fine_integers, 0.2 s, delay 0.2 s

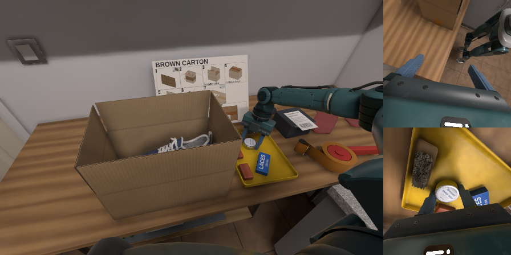R 464 -443 19, -9 19 -98, -87 -49 -1, 53. L 400 393 315, 1 -58 -81, -100 0 -1, 110. Base. Head -23 42. Camera 106 -33 545, 68 -29 -67, -39 -92 0
46372,-44349,1885,-26029,15163,2690,5329,39995,39293,31541,18696,-18741,6085,10955,0,0,0,-4016,7327

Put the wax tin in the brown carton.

46516,-44508,3789,-26028,15163,2672,4181,39994,39298,31538,18696,-18741,6085,10955,11,-5,-1,-4006,7327
